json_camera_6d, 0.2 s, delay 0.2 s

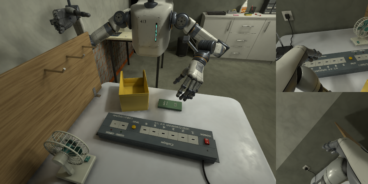R -240 -278 500, 76 41 -50, -65 49 -59, 96, tips 15 -12 123, 21 106 124, 4 106 125, -13 107 122, -28 104 102. L 173 -17 588, -55 69 47, 8 -51 85, 96, tips 15 12 123, 21 -106 124, 4 -106 125, -13 -107 122, -28 -104 102. Camera 1259, -3 -78 -62
{"right": {"position": [-0.240, -0.278, 0.500], "rotation": [0.000, -0.767, -0.641, -0.647, 0.489, -0.585], "gripper": 0.096, "thumb": [0.015, -0.012, 0.123], "index": [0.021, 0.106, 0.124], "middle": [0.004, 0.106, 0.125], "ring": [-0.013, 0.107, 0.122], "little": [-0.028, 0.104, 0.102]}, "left": {"position": [0.173, -0.017, 0.588], "rotation": [-0.832, -0.509, -0.223, 0.085, -0.513, 0.854], "gripper": 0.096, "thumb": [0.015, 0.012, 0.123], "index": [0.021, -0.106, 0.124], "middle": [0.004, -0.106, 0.125], "ring": [-0.013, -0.107, 0.122], "little": [-0.028, -0.104, 0.102]}}

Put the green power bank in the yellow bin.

{"right": {"position": [-0.240, -0.278, 0.500], "rotation": [0.000, -0.767, -0.641, -0.647, 0.489, -0.585], "gripper": 0.096, "thumb": [0.015, -0.012, 0.123], "index": [0.021, 0.106, 0.124], "middle": [0.004, 0.106, 0.125], "ring": [-0.013, 0.107, 0.122], "little": [-0.028, 0.104, 0.102]}, "left": {"position": [0.199, 0.002, 0.640], "rotation": [-0.841, -0.519, -0.154, 0.179, -0.534, 0.826], "gripper": 0.096, "thumb": [0.015, 0.012, 0.123], "index": [0.021, -0.106, 0.124], "middle": [0.004, -0.106, 0.125], "ring": [-0.013, -0.107, 0.122], "little": [-0.028, -0.104, 0.102]}}
